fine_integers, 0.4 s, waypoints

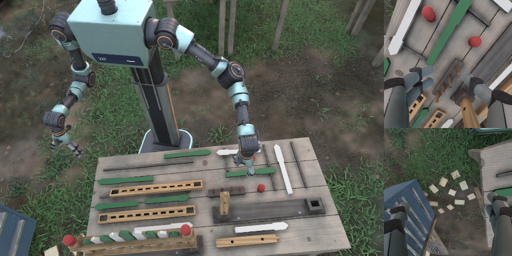R 428 -309 179, 20 -14 -97, -2 99 -14, 126, tips 0 -75 146, 12 74 147, -12 74 147. L 375 612 184, -2 1 -100, 71 71 -1, 48, tips 0 33 146, 12 -32 147, -12 -32 147. Base. Camera 927 560 1323, -54 -17 -82, -20 98 -8
42781,-30863,17921,-494,29333,-2077,12610,0,-7489,14559,1151,7363,14674,-1152,7363,14674,37485,61200,18425,-11885,-28793,0,4829,0,3348,14558,1151,-3175,14655,-1151,-3207,14653,0,0,0

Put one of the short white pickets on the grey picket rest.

42746,-30983,17897,-493,29331,-2067,12610,0,-7487,14559,1151,7360,14675,-1152,7360,14675,37458,61078,18512,-11882,-28784,-35,4840,0,3351,14553,1152,-3155,14655,-1152,-3139,14653,-1400,5747,-654
